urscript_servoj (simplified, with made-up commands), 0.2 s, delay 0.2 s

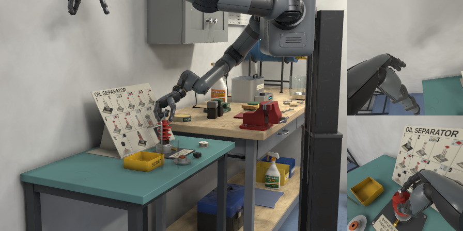R joints 26 47 -66 103 11 -34 102, 544 -40 145, -2 60 -80, 99 -11 -11, 18, tips 17 23 123, 26 70 124, 6 44 75, -13 40 67. L joints 85 39 -43 55 55 -82 27, 797 215 581, 0 2 -100, -100 -1 0, 96, tips 17 13 122, 29 -106 123, 6 -107 125, -18 -107 121. Torso joints 890. Base. Camera 446 1897 502, 3 -98 -17, -100 -3 0
right: servoj([0.4503, 0.8250, -1.1461, 1.7961, 0.1934, -0.5853, 1.7882])
right: rq_move(208)
right: set_thumb([0.017, 0.023, 0.123])
right: set_index([0.026, 0.070, 0.124])
right: set_middle([0.006, 0.044, 0.075])
right: set_ring([-0.013, 0.040, 0.067])
left: servoj([1.4892, 0.6784, -0.7449, 0.9534, 0.9585, -1.4369, 0.4696])
left: rq_move(0)
left: set_thumb([0.017, 0.013, 0.122])
left: set_index([0.029, -0.106, 0.123])
left: set_middle([0.006, -0.107, 0.125])
left: set_ring([-0.018, -0.107, 0.121])
set_torso([0.890])
set_base([0.000, 0.000, 0.0000])

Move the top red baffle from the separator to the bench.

right: servoj([0.4453, 0.8120, -1.1449, 1.7830, 0.1829, -0.5756, 1.7865])
right: rq_move(225)
right: set_thumb([0.017, 0.027, 0.123])
right: set_index([0.026, 0.067, 0.124])
right: set_ring([-0.013, 0.041, 0.067])
set_base([0.000, 0.000, -0.0001])
